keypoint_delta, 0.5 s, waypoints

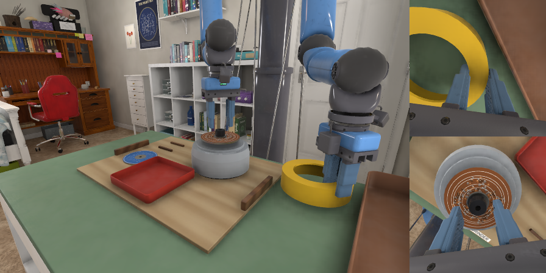R 40 151 594, 0 100 1, -97 0 -24, 44. L 262 236 388, 0 100 0, 19 0 -98, 25. Base. Camera 295, -1 31 95, 100 2 0

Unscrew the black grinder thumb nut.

R499524501496500497505500501 L500519501495499524504499475 B500500500
